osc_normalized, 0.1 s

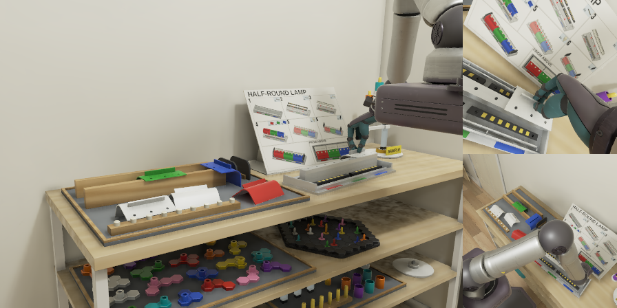R 506 -226 74, -2 3 -100, 100 9 -1, 0, tips 15 39 124, 23 53 125, 7 54 124, -11 43 56, -22 42 51. Base. Camera -448 905 369, 82 -53 -22, -54 -84 1

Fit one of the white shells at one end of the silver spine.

[0.001, 0.002, 0.002, 0.000, 0.000, 0.000, 1.00, -0.006, -0.044, 0.013, 0.006, 0.019, 0.006, 0.000, 0.013, 0.006, 0.000, 0.000, 0.000, 0.000, 0.000, 0.000, 0.000, 0.000, 0.000]
